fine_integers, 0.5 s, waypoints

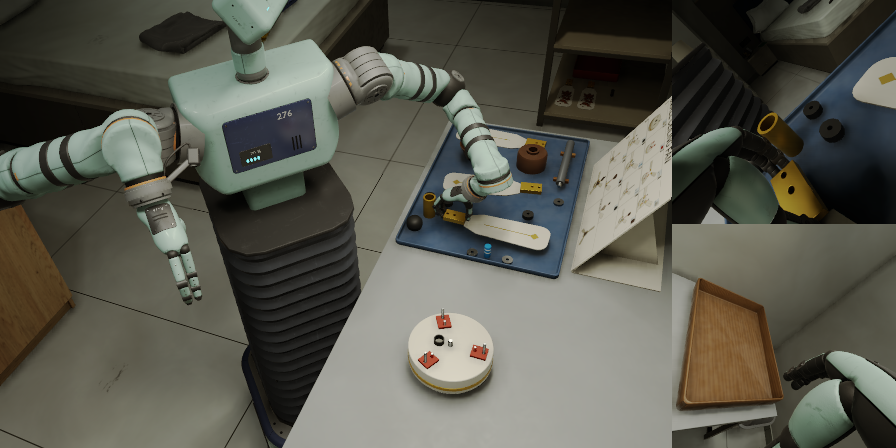R 471 -239 1282, 0 0 -100, 100 0 0, 81, tips 13 -10 103, 18 89 104, 3 90 105. L 124 417 843, -6 9 -99, 74 67 1, 49, tips 13 -7 105, 17 -68 105, 3 -69 105. Base. Camera 1167 -215 1938, -71 21 -67, 37 92 -10
47090,-23933,128166,22208,22195,11,8060,1260,-1033,10330,1784,8897,10428,338,8962,10529,12415,41681,84325,-12414,-27843,-803,4917,1297,-674,10471,1700,-6839,10512,283,-6863,10487,0,0,0

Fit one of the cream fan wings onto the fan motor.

47088,-23928,128161,22208,22195,34,8060,1258,-1031,10331,1784,8896,10429,337,8960,10529,13207,41222,87395,-10817,-28451,-725,3468,1486,-3519,9955,1673,-5047,10218,326,-5794,10280,0,-5,-3
